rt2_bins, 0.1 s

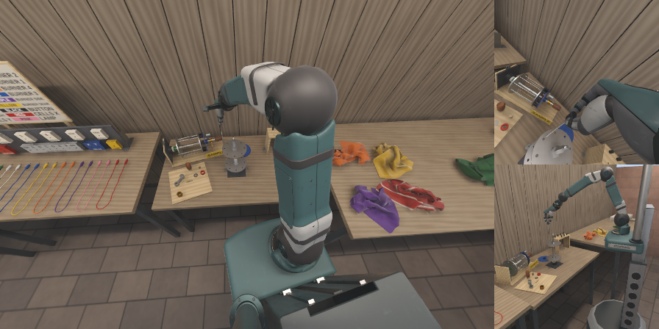R 633 114 420, 4 14 -99, 100 -1 4, 2, tips 15 34 124, 16 57 125, 6 44 63. Camera 10 154 926, 56 -15 -82, -26 -96 0

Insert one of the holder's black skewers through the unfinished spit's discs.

0 129 127 126 128 128 128 253 128 128 128 128 128 128 128 128 128
